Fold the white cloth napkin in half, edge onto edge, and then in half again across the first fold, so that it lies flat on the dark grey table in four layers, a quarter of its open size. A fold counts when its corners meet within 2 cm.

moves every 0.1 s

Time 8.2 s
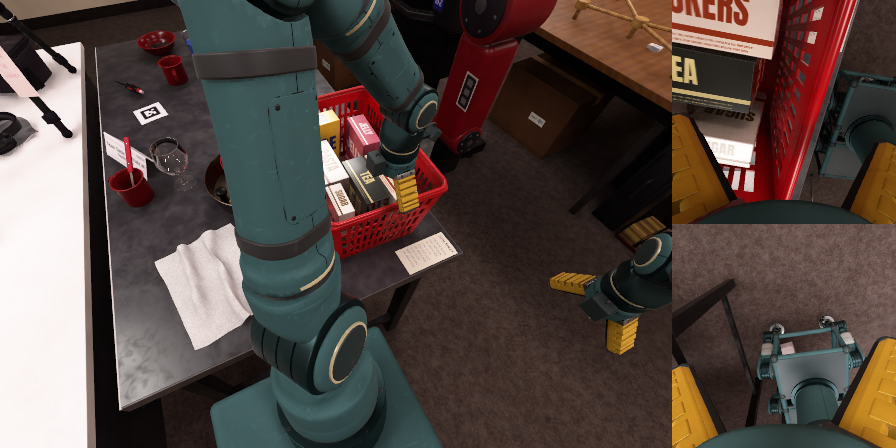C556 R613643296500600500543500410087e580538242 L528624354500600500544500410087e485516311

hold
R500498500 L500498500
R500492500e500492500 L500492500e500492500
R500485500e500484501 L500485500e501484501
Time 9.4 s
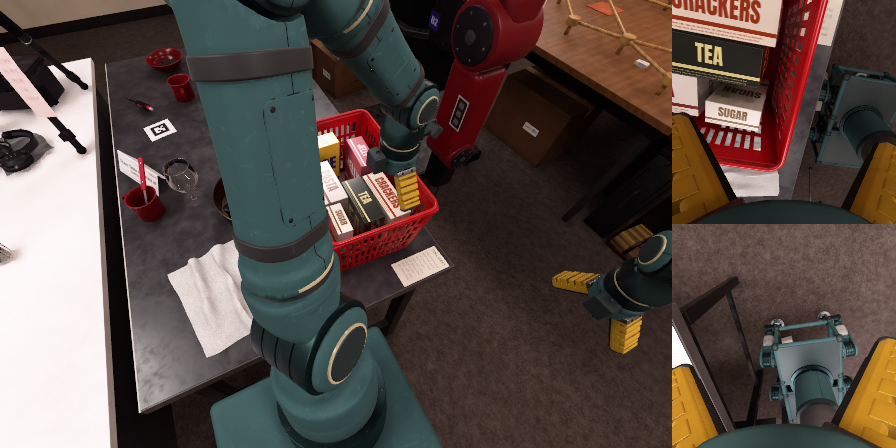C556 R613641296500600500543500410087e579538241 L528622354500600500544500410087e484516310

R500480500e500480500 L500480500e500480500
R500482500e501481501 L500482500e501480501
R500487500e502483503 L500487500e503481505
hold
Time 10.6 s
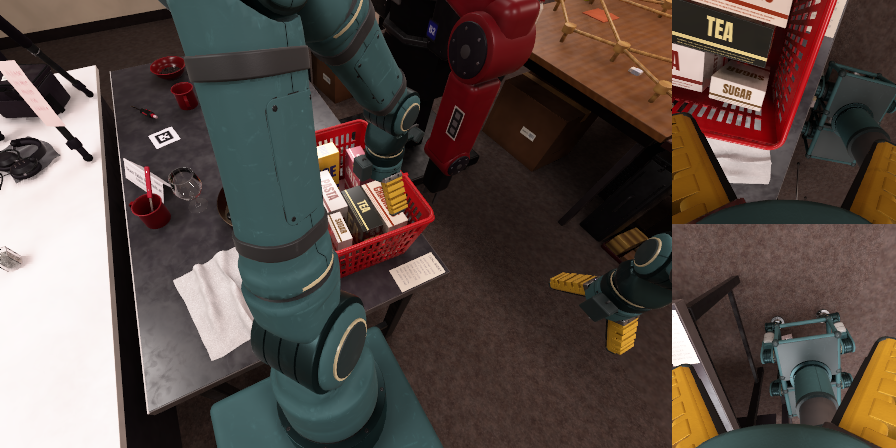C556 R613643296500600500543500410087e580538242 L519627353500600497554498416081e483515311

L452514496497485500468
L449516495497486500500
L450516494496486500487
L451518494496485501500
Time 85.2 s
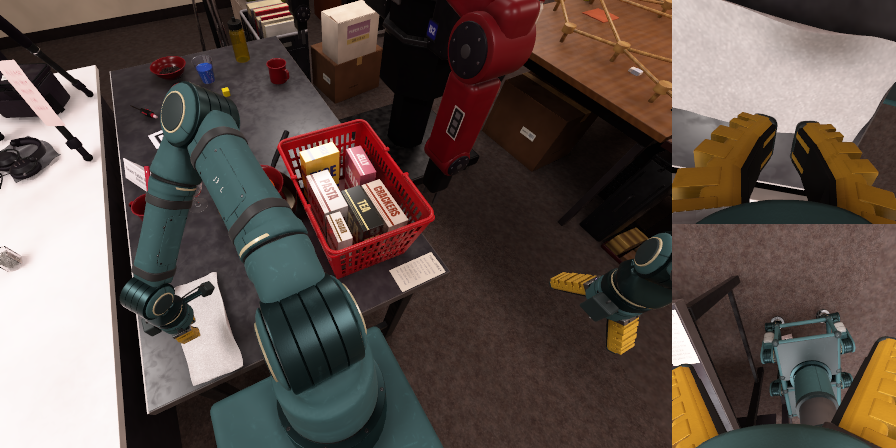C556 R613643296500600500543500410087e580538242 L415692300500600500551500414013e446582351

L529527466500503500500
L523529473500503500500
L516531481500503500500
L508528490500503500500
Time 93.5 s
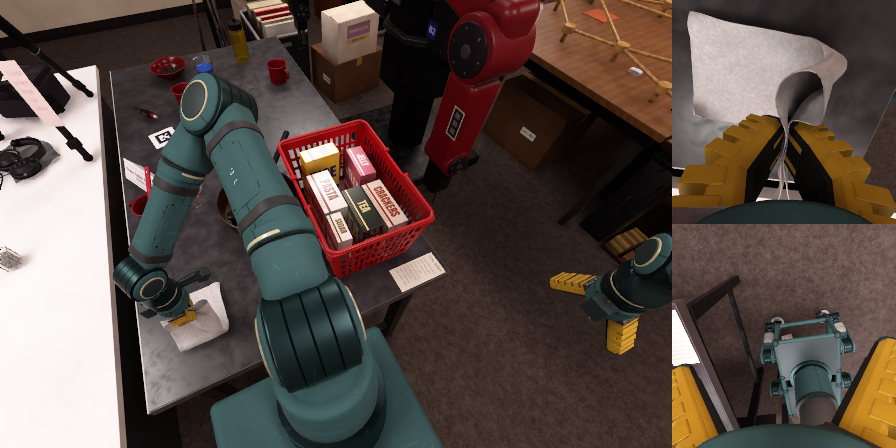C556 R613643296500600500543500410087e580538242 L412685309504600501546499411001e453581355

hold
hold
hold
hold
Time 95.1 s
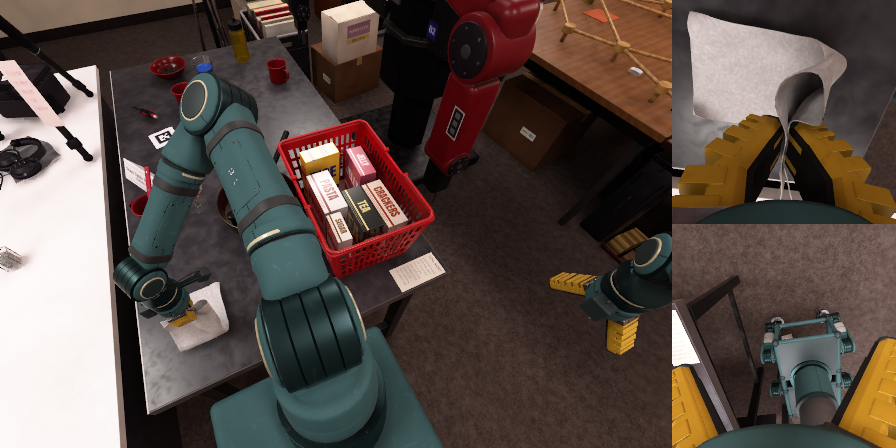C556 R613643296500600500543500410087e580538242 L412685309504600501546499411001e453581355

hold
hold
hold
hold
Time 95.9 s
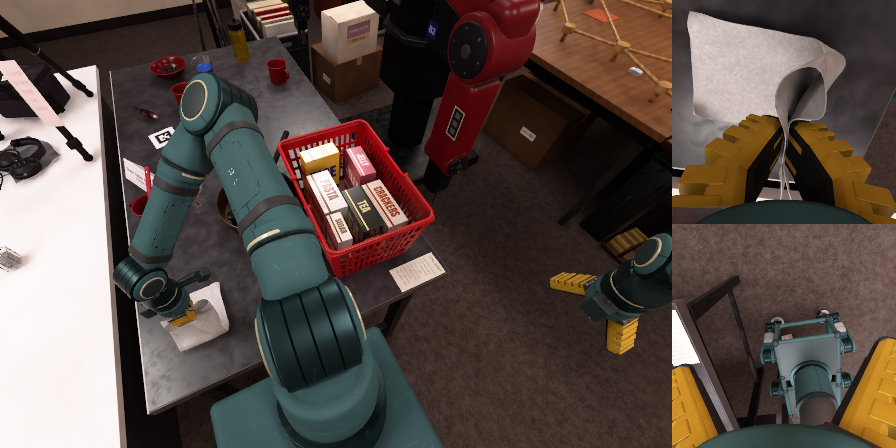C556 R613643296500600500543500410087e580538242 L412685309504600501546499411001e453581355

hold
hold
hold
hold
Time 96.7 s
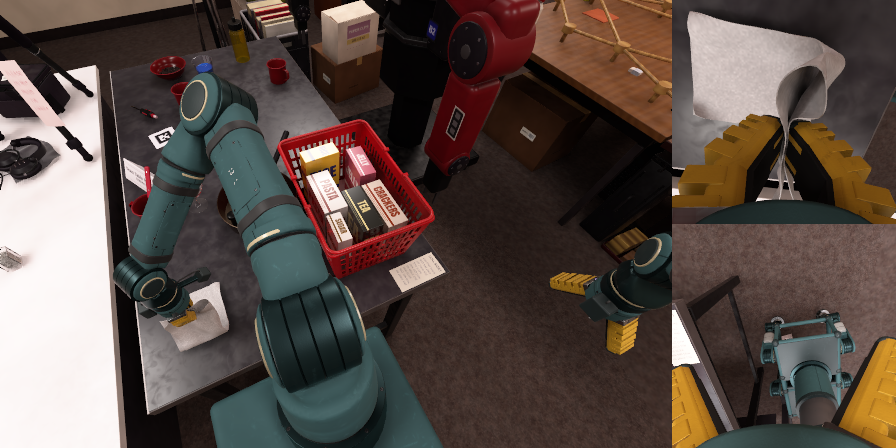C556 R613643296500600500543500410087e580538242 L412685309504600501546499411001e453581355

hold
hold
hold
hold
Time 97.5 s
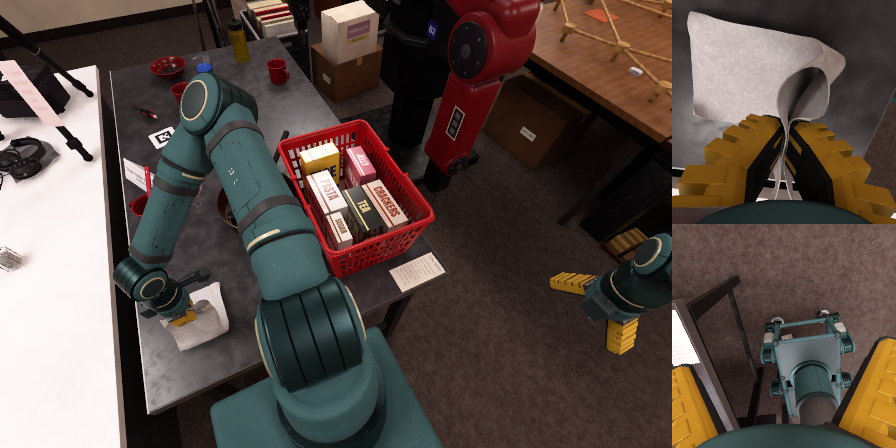C556 R613643296500600500543500410087e580538242 L412685309504600501545499411001e453581355

hold
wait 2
L495508510493499497500
L490515521486499494500
L488519526484499493500
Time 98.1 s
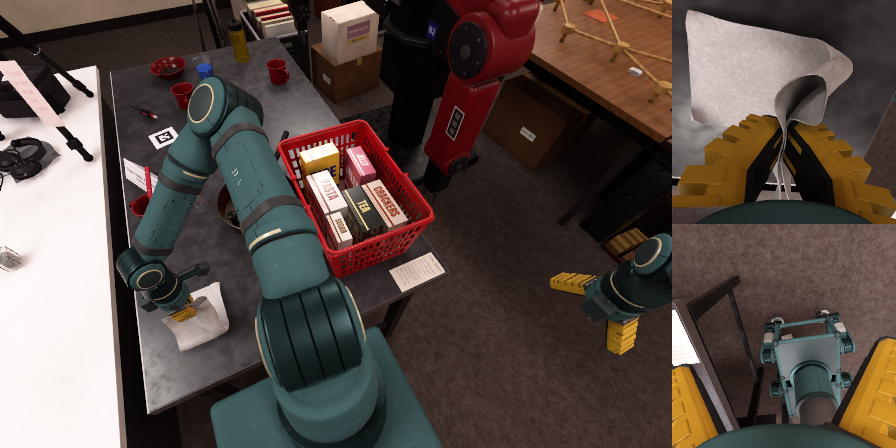C556 R613643296500600500543500410087e580538242 L410688313509599491546488412001e456584357

L488519525484498493500
L488520524484498493500
L488521523484498493500
L490524519484498493500
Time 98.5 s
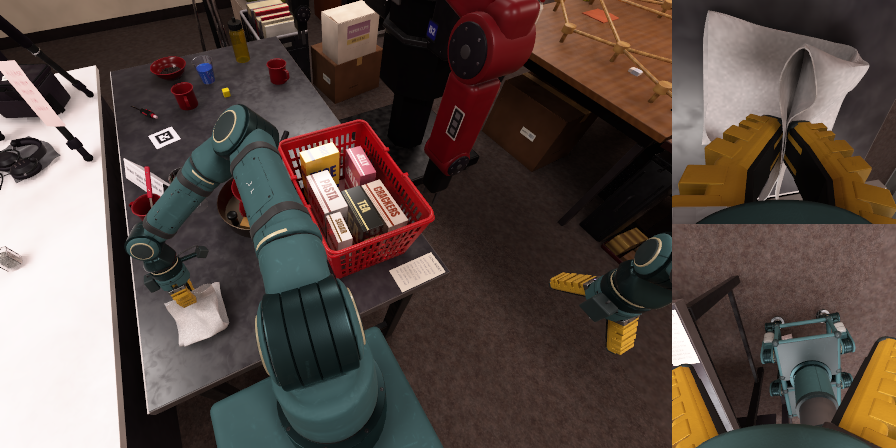C556 R613643296500600500543500410087e580538242 L404697323520593469545463419001e459600359

L492526515484498493500
L495524510488498495500
L496520507494499497500
L498511503
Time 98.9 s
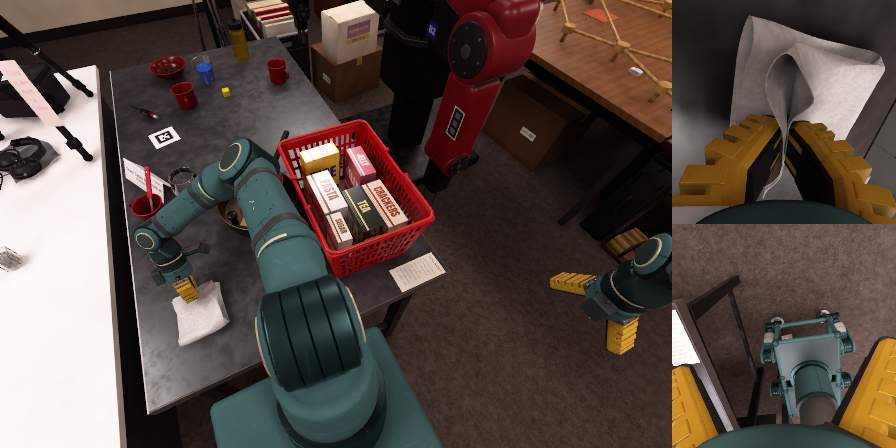C556 R613643296500600500543500410087e580538242 L402707328528584454543446428001e456616356

L500503501500500500500
hold
L500500500
hold
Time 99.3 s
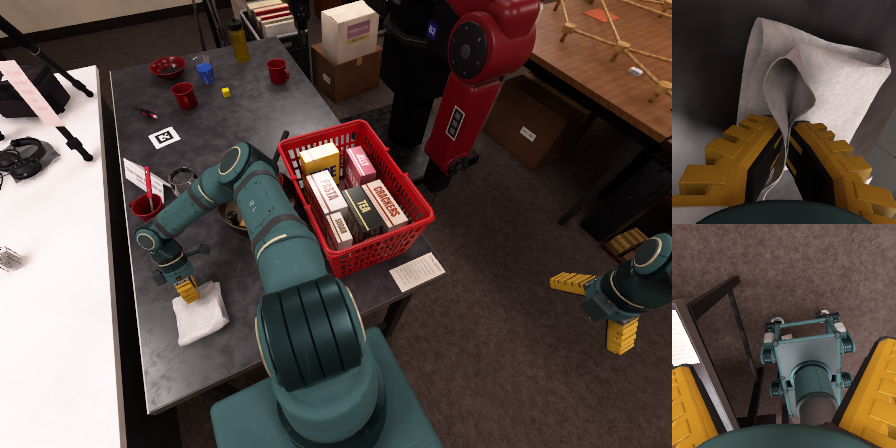C556 R613643296500600500543500410087e580538242 L402708328528584453543446428001e456617356

hold
hold
hold
hold
hold
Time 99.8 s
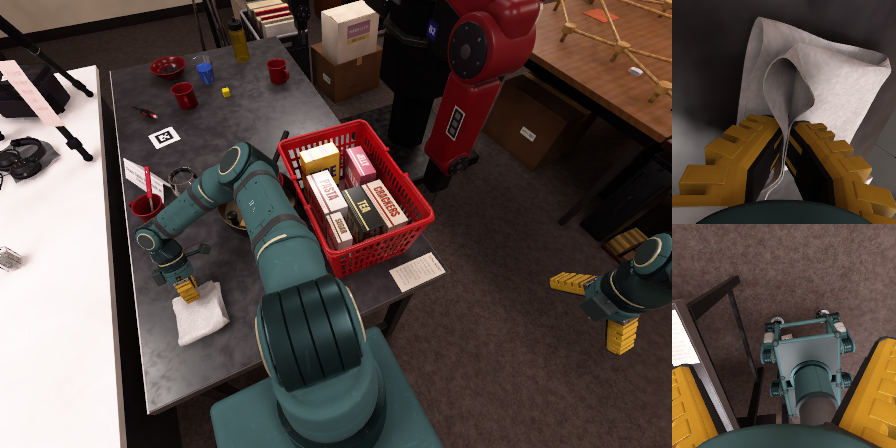C556 R613643296500600500543500410087e580538242 L402708328528584454543446428001e456617356

hold
hold
hold
hold
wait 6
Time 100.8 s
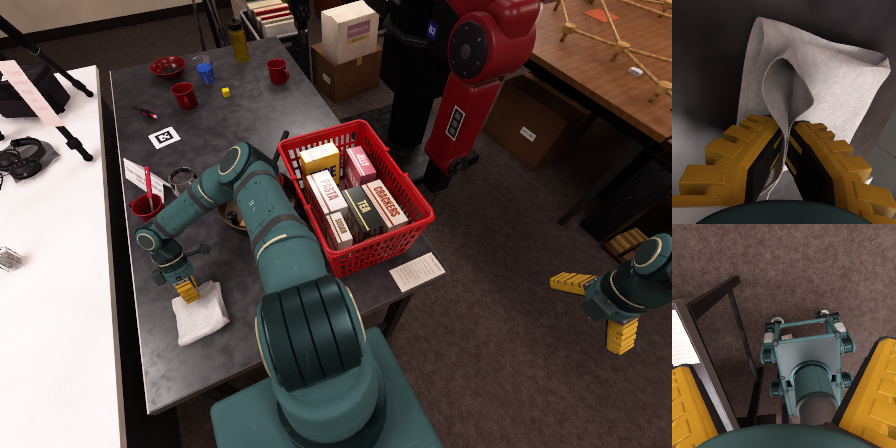C556 R613643296500600500543500410087e580538242 L402708328528584454543446428001e456617356

hold
hold
hold
hold
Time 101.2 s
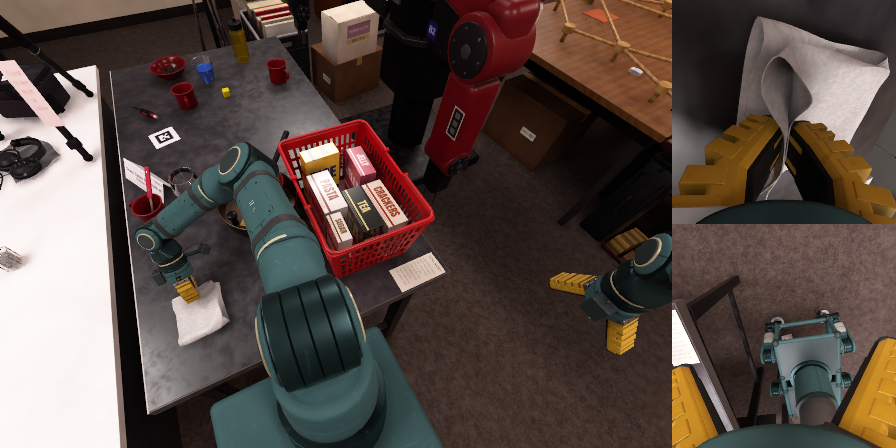C556 R613643296500600500543500410087e580538242 L402708328528584454543446428001e456617356

hold
hold
hold
hold
hold
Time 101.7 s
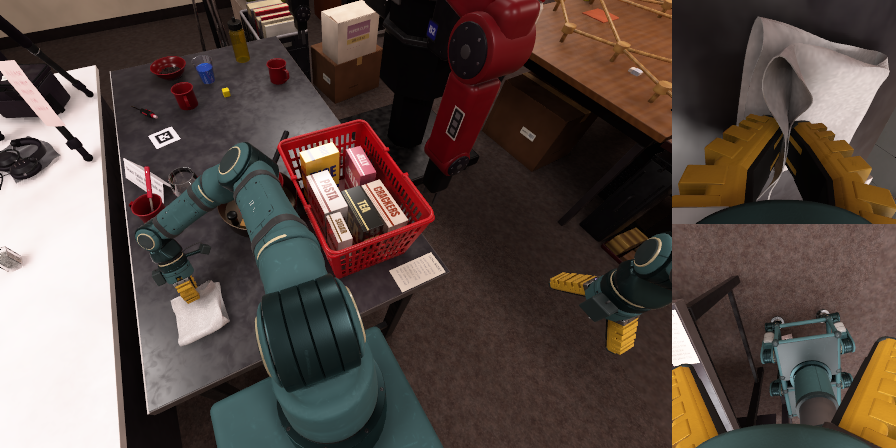C556 R613643296500600500543500410087e580538242 L402708328528584454543446428001e456617356

hold
hold
hold
hold
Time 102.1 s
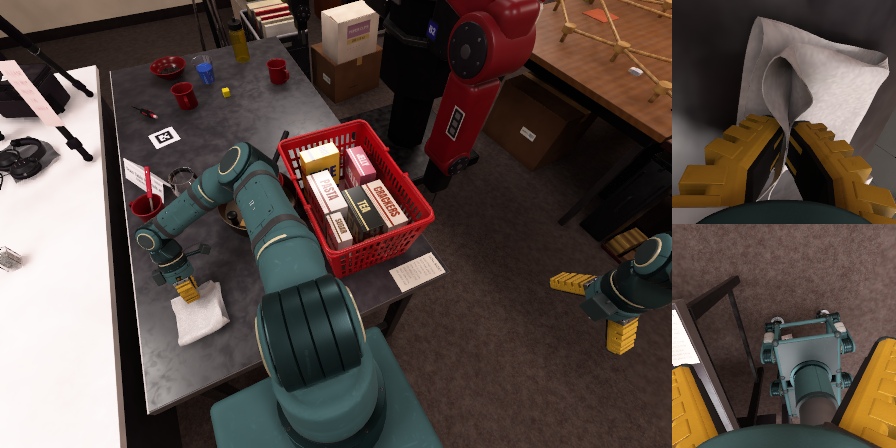C556 R613643296500600500543500410087e580538242 L402708328528584454543446428001e456617356

hold
hold
hold
hold
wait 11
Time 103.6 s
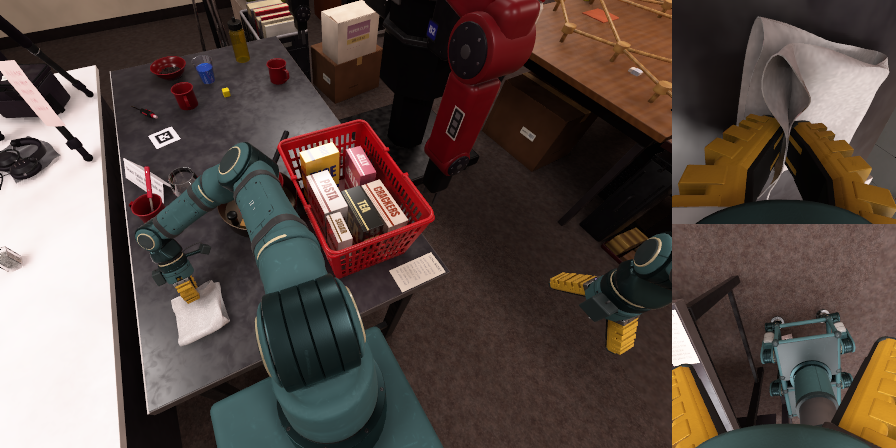C556 R613643296500600500543500410087e580538242 L402708328528584454543446428001e456617356

hold
hold
hold
hold
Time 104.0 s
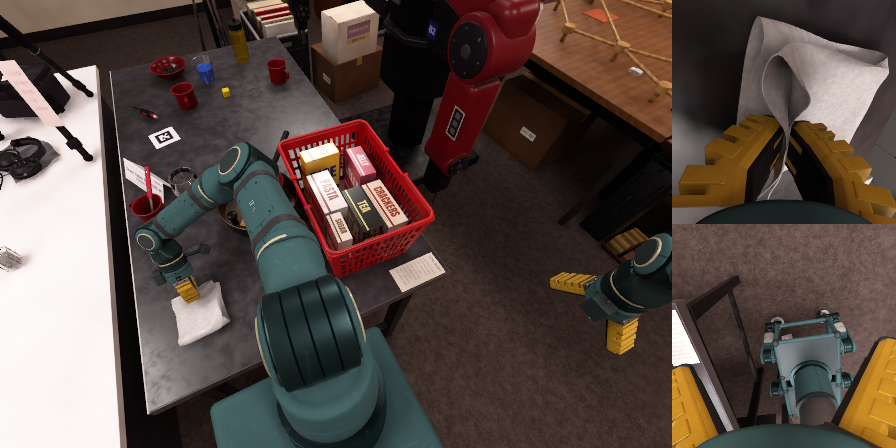C556 R613643296500600500543500410087e580538242 L402708328528584454543446428001e456617356

hold
hold
hold
hold
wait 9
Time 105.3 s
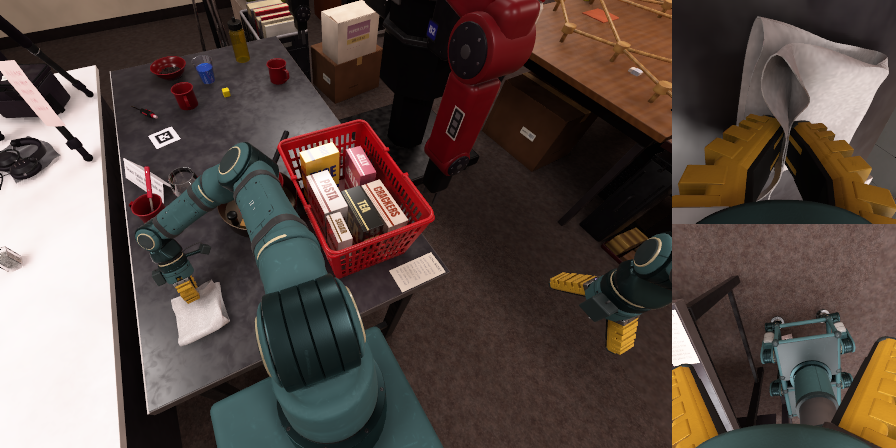C556 R613643296500600500543500410087e580538242 L402708328528584454543446428001e456617356

hold
hold
hold
hold
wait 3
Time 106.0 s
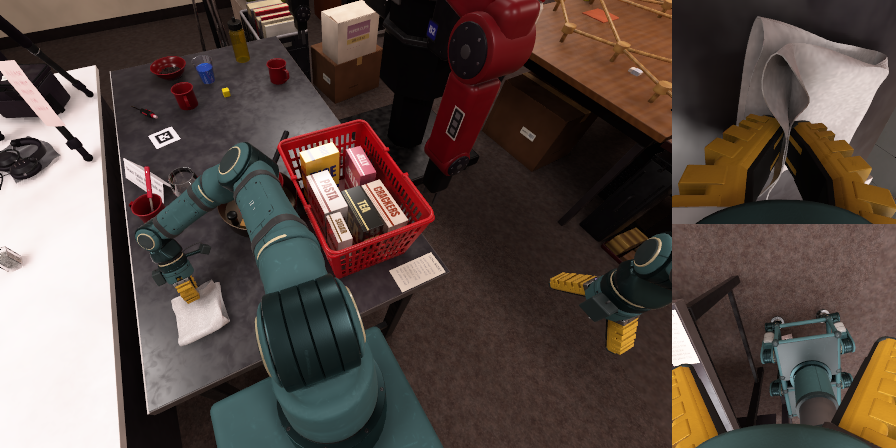C556 R613643296500600500543500410087e580538242 L402708328528584454543446428001e456617356

hold
hold
hold
hold
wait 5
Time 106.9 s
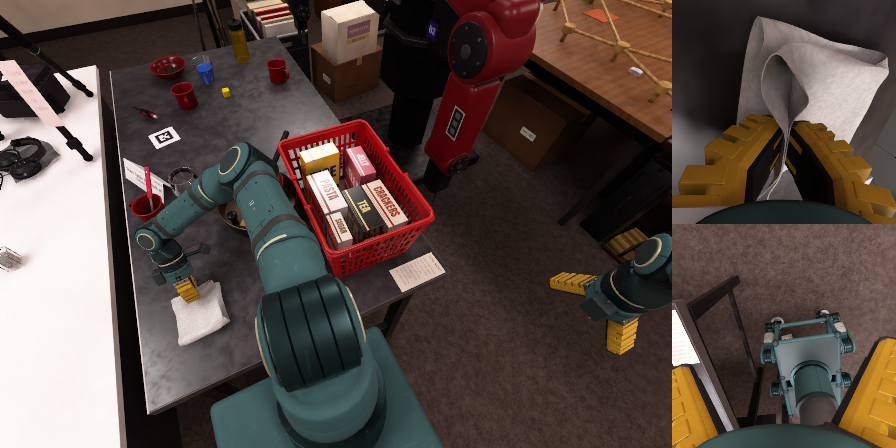C556 R613643296500600500543500410087e580538242 L402708328528584454543446428001e456617356

hold
hold
hold
hold
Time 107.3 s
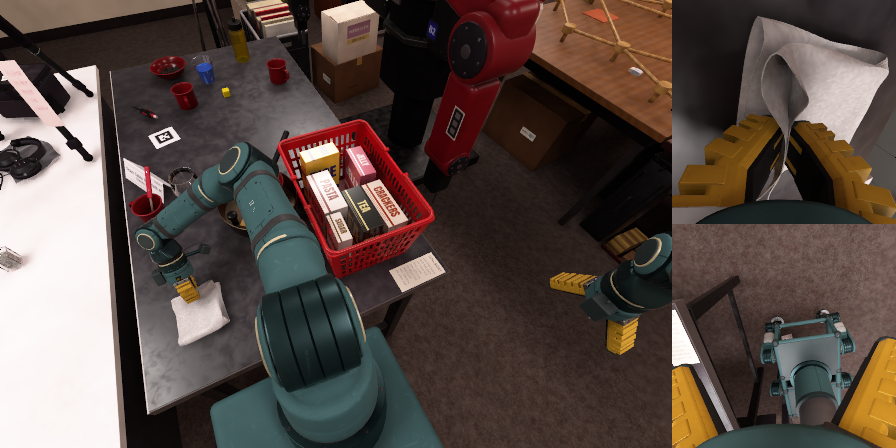C556 R613643296500600500543500410087e580538242 L402708328528584454543446428001e456617356

hold
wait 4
L503496495502500496500
L506493490504500493500
L507495488506500490500
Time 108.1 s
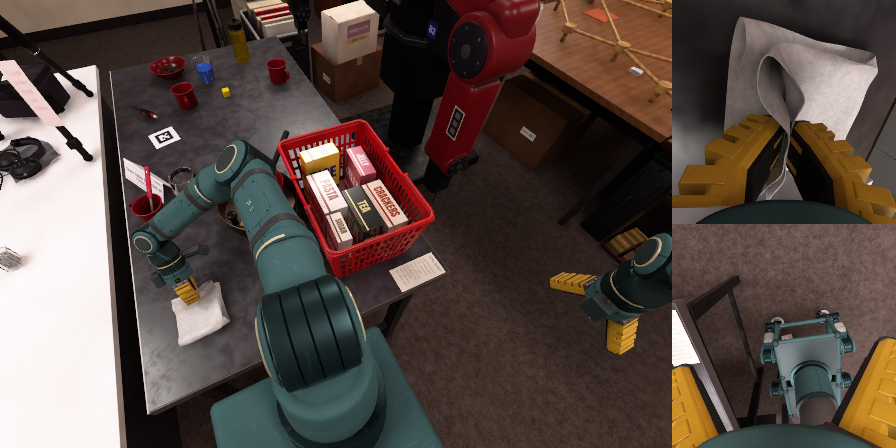C556 R613643296500600500543500410087e580538242 L403706326532584456540446426001e455615356

L506500489506500489500
L504503492507500488500
L501504497507500489500
L497502504504500493500
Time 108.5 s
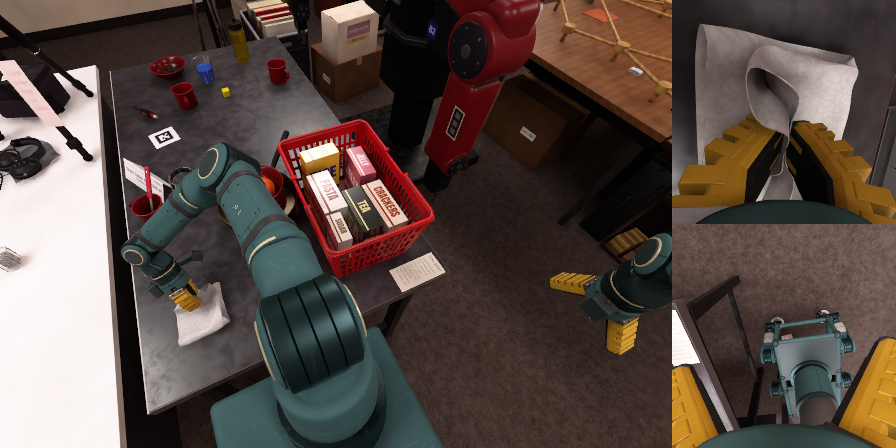C556 R613643296500600500543500410087e580538242 L405707323546581464531448421001e447614352

L493501511
L491500515500500499500
L490500514
L493500510499500502500
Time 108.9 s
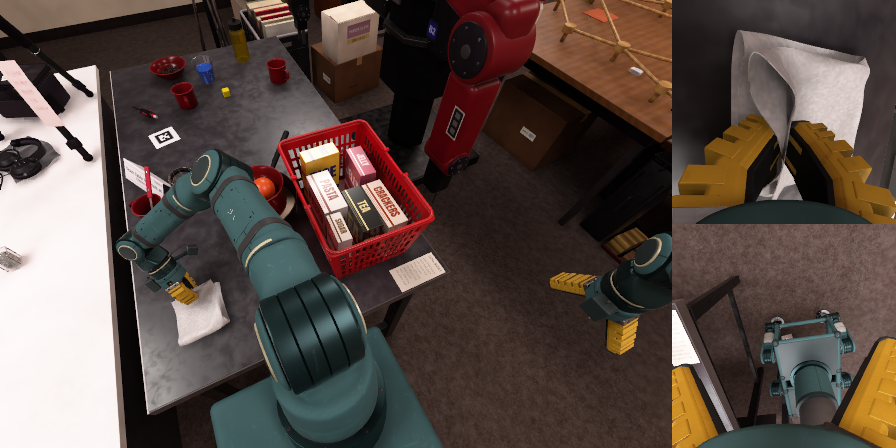C556 R613643296500600500543500410087e580538242 L401707328548580465530448420001e444616350

L497500505498500503500
L500500503
L500500501500500501500
hold
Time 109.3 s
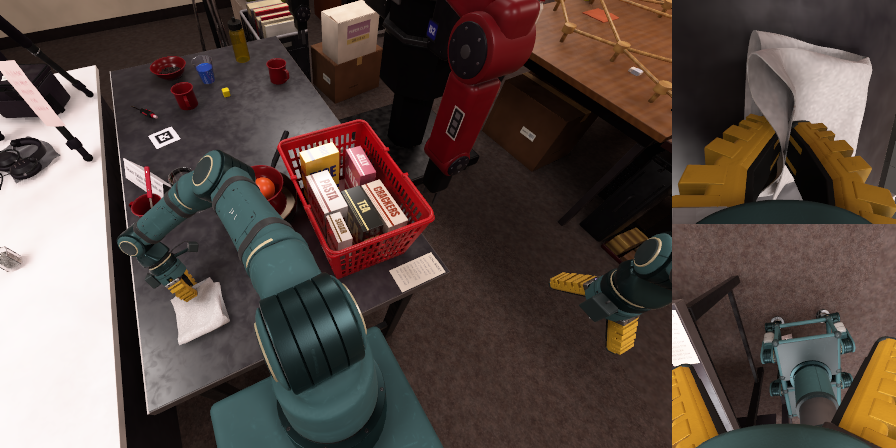C556 R613643296500600500543500410087e580538242 L400707330546581464531447421001e445616351

hold
hold
hold
hold
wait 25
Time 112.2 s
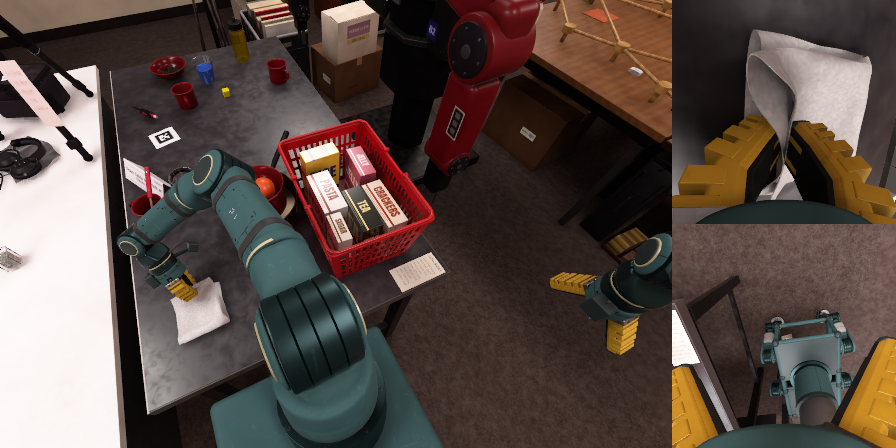C556 R613643296500600500543500410087e580538242 L400707330546581464531447421001e445616351

hold
hold
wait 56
L500499499500500500525
L500498498
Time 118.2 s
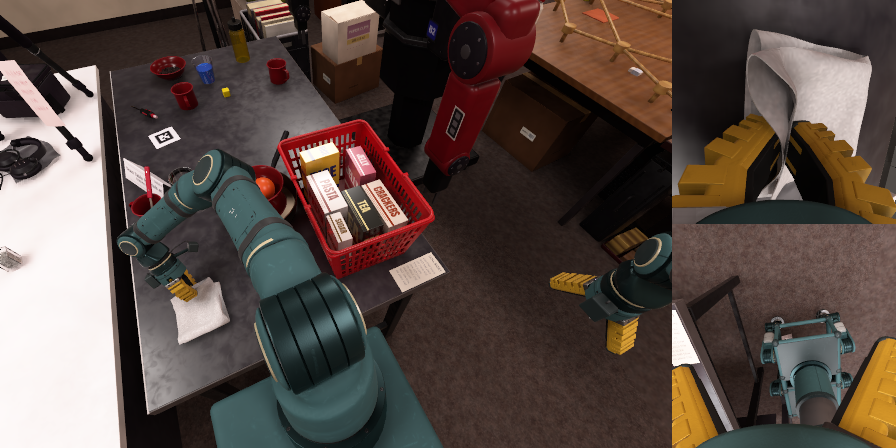C556 R613643296500600500543500410087e580538242 L400707330546581464531447421001e445616351

L501497497
L501496497
L498497502
L494498508
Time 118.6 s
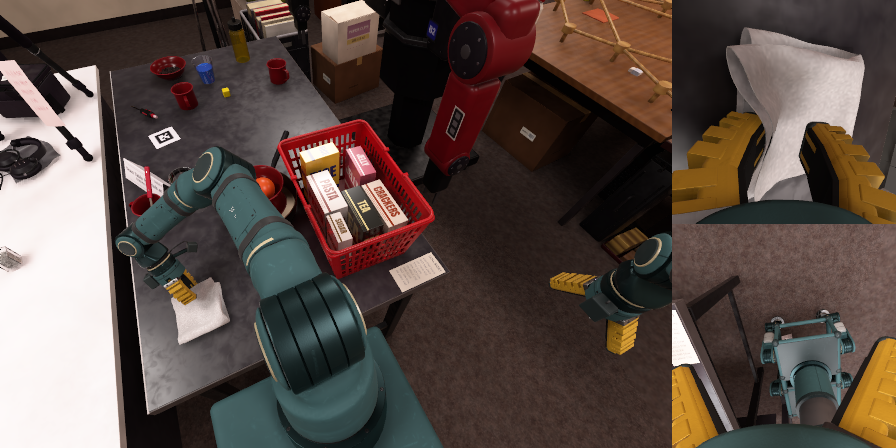C556 R613643296500600500543500410087e580538242 L400705329546581464531447421027e446615351

L489499517
L486499524
L490494519501499502500
L494487510503497505500
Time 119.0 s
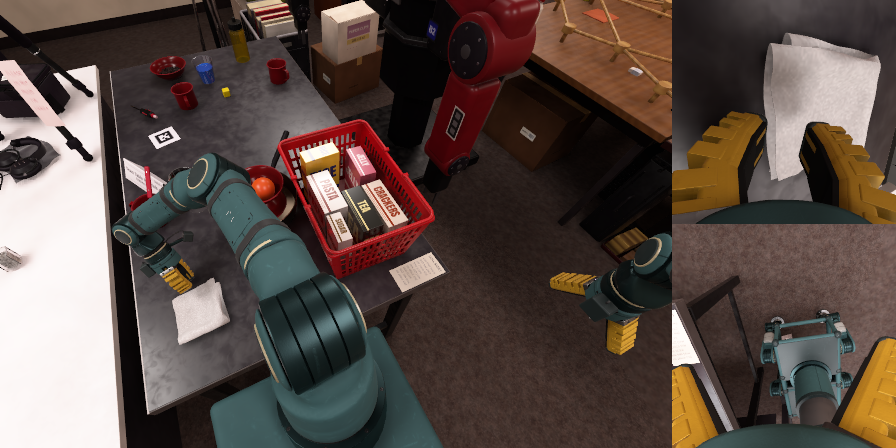C556 R613643296500600500543500410087e580538242 L396704337545582464532448421027e443616349

L496481507506496509500
L496479506508495512503
L495479501508494513500
L494479493508494513500
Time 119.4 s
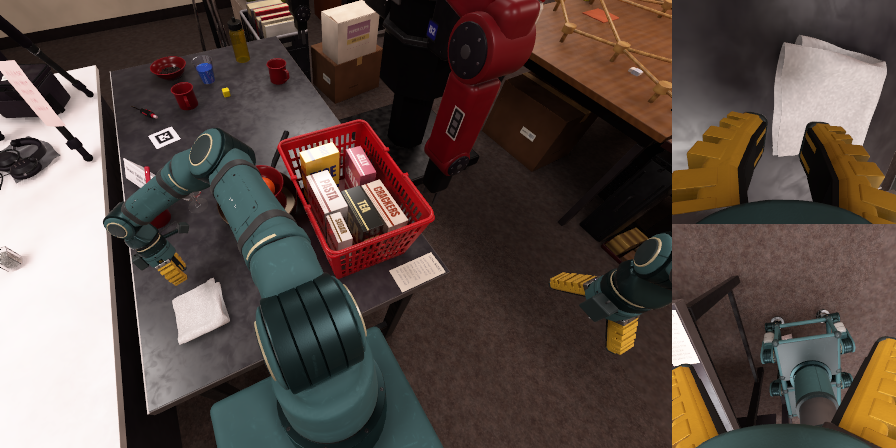C556 R613643296500600500543500410087e580538242 L393696339533591476546462419027e448604354

L494482486508494513500
L496486482508494512500
L496490480508494512500
L496491479508494513500
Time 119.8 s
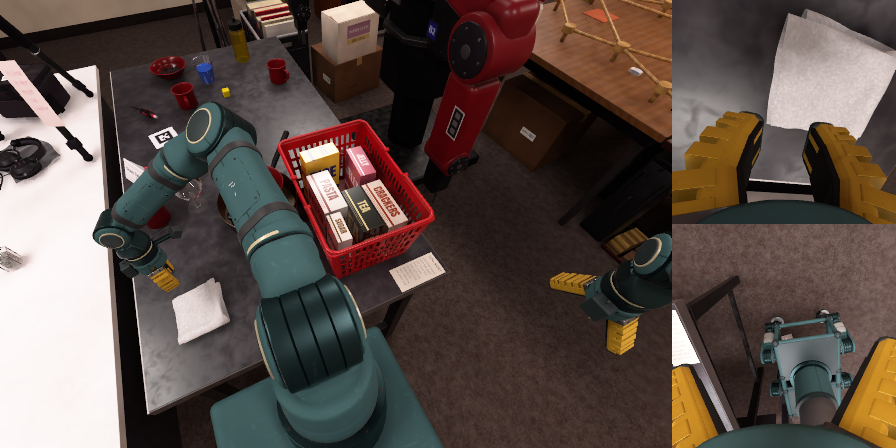C556 R613643296500600500543500410087e580538242 L391689332517598490558482421031e450593355

L497493481508494513500
L498494484507495512500
L498496490504497508500
hold
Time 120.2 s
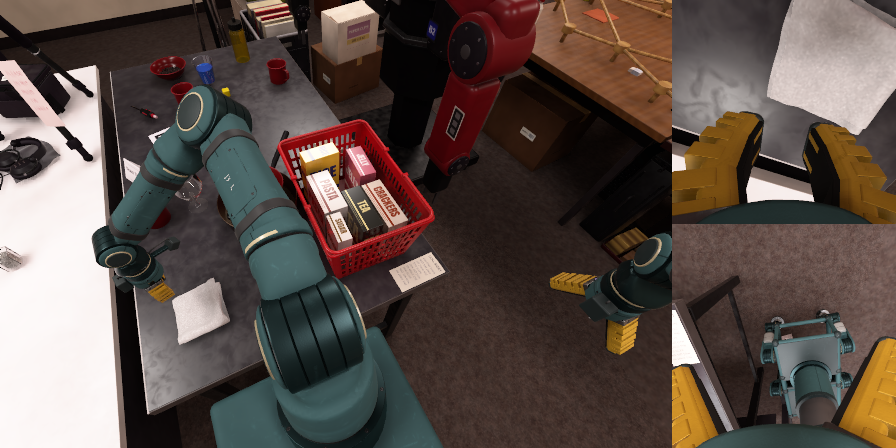C556 R613643296500600500543500410087e580538242 L390687325501600500566500424031e450585354

L500500500
L500500501500500500500
L500501500501501499507
L499505500503505494500
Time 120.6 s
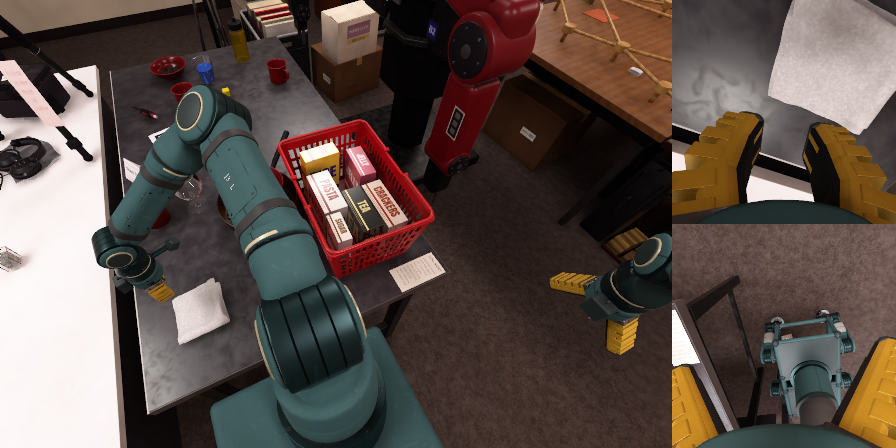C556 R613643296500600500543500410087e580538242 L390687325501600500565500424031e449585354

L498509500505509489515
L496512501506511487500
L496514501506511486524
L496515501507511486500
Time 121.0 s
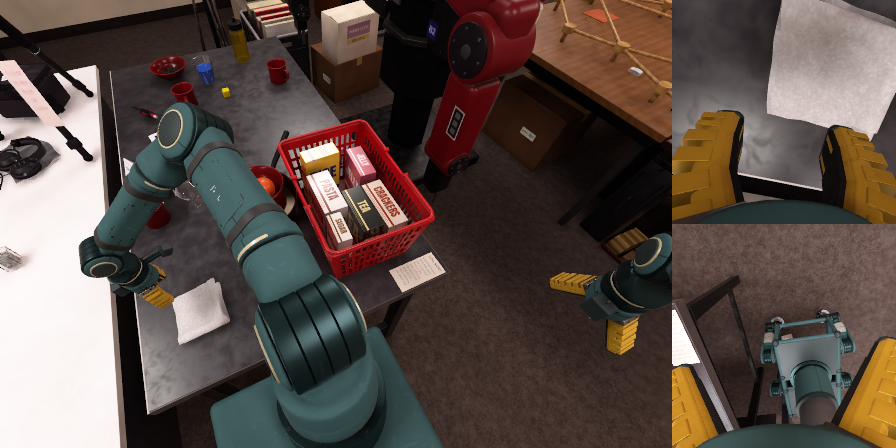C556 R613643296500600500543500410087e580538242 L389691325519598507553496415056e440591349

L496516500507511486503
L496515500507511487500
L497513501506511487500
L497512501506511486500
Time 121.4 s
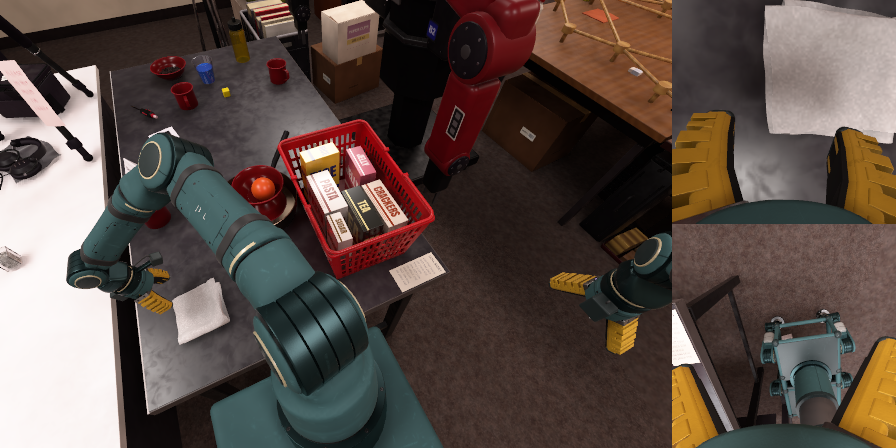C556 R613643296500600500543500410087e580538242 L388698326539591511537496407061e431600342

L497512500507511486500
L497510500507511487500
L498508500506510488500
L499505500504506492500
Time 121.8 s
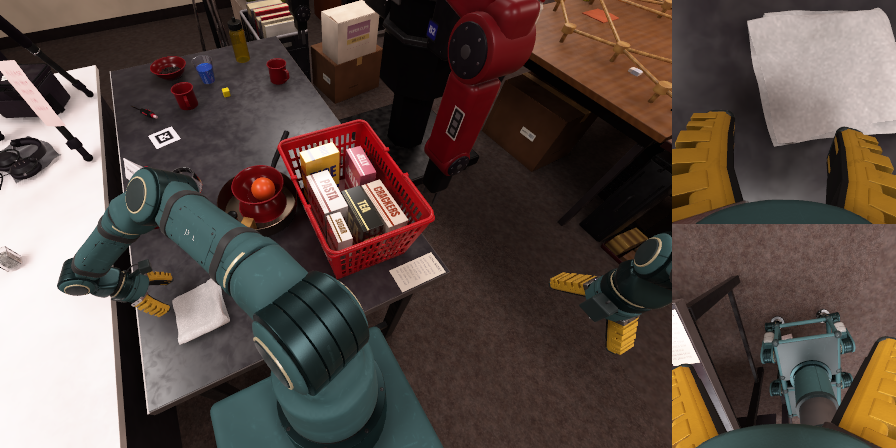C556 R613643296500600500543500410087e580538242 L386702326558580511521499402061e423611333

hold
hold
hold
L498484498499501507510
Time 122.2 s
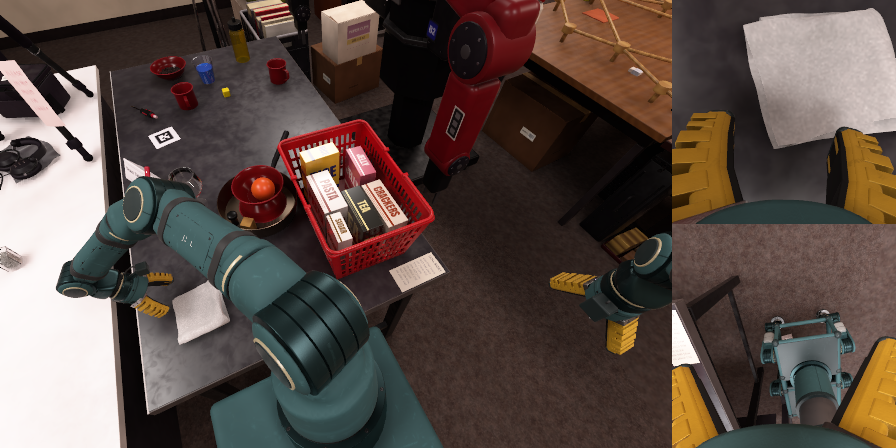C556 R613643296500600500543500410087e580538242 L386703326561579512519500402061e422612331

L497468494498501513522
L497458492497500515500
L497457491497500515520
L496458492497500514500
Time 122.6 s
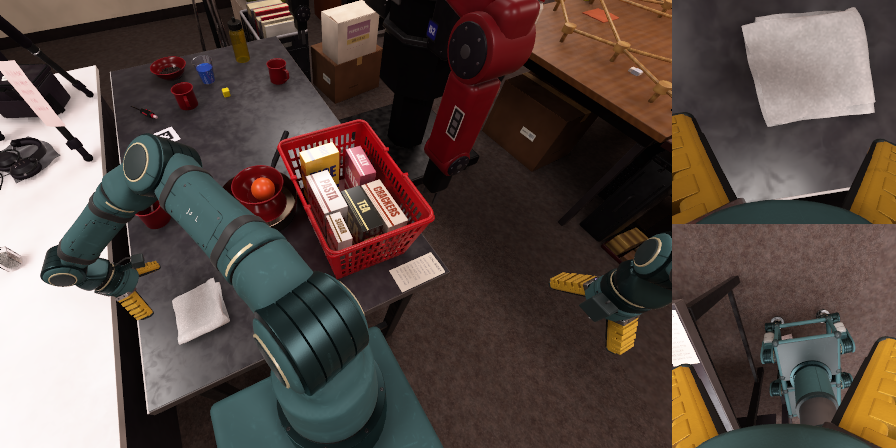C556 R613643296500600500543500410087e580538242 L385687323543590509519500402087e429594340

L496458492497500515500
L496460492497500515500
L497466493497500514500
L498480496498500508500
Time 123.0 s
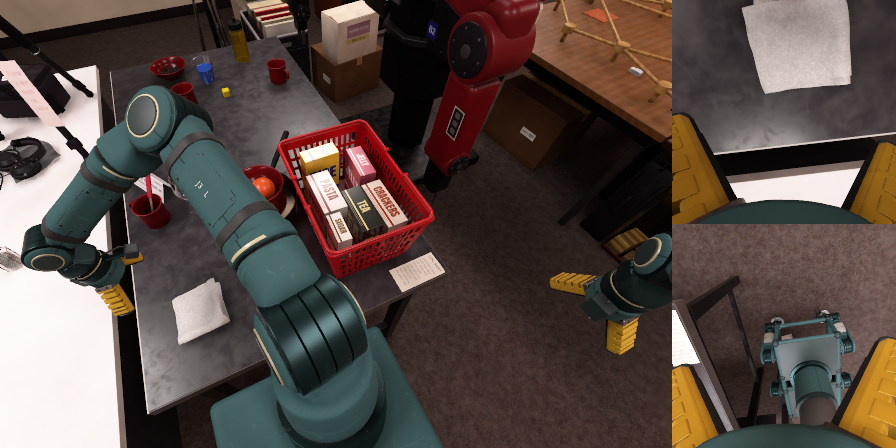C556 R613643296500600500543500410087e580538242 L383670319523597505519500402087e438578345

hold
hold
hold
L516511498499499502469
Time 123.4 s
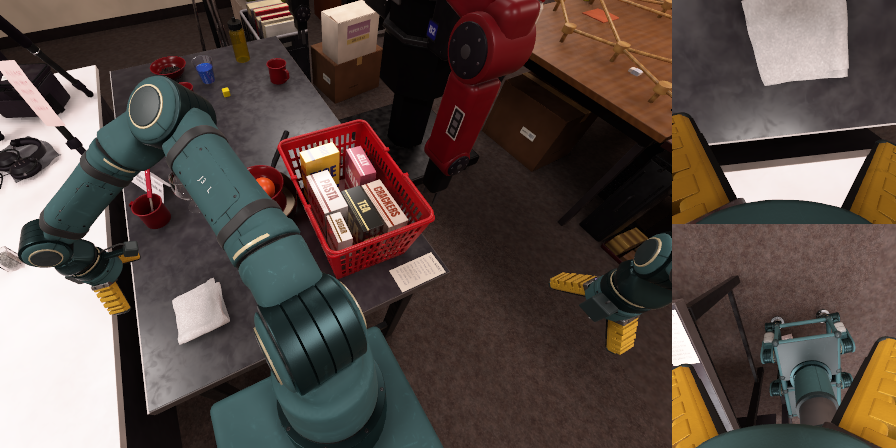C556 R613643296500600500543500410087e580538242 L383669319521598504519500402087e439576345

L533522497499497504460
L541528497499496505460
L541528496499496505460
L542529495498496504460
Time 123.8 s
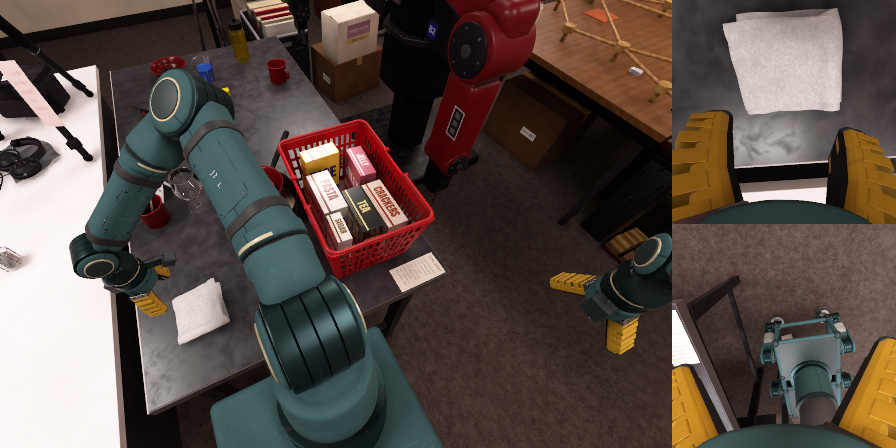C556 R613643296500600500543500410087e580538242 L399679318514599504524500403050e446576350

L542529495498496504462e517510512
L540531495499496505500e516515512
L536533496499497505500
L527533497498497504500
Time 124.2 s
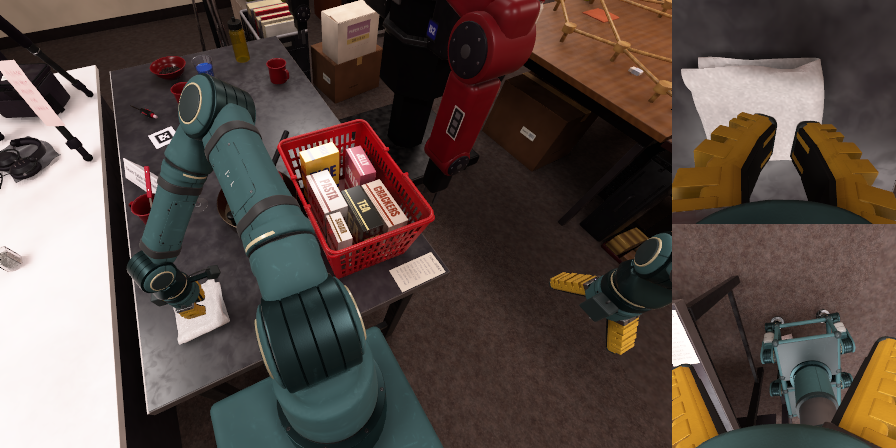C556 R613643296500600500543500410087e580538242 L416693316507600502529500404014e453582355

L516530499499496504500
L510526500499496504500
L505521500499496504500
L503517500499498503500
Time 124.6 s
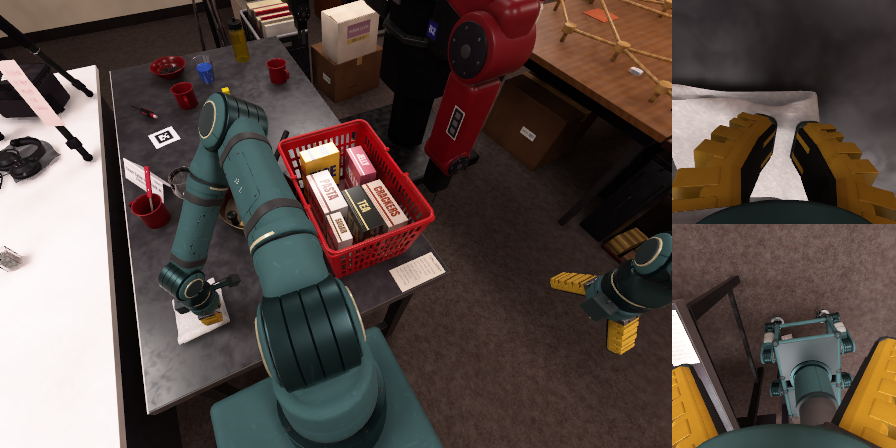C556 R613643296500600500543500410087e580538242 L421704316502600500535500406014e456591358

L501514499
L501508498
L502503495
L502500493
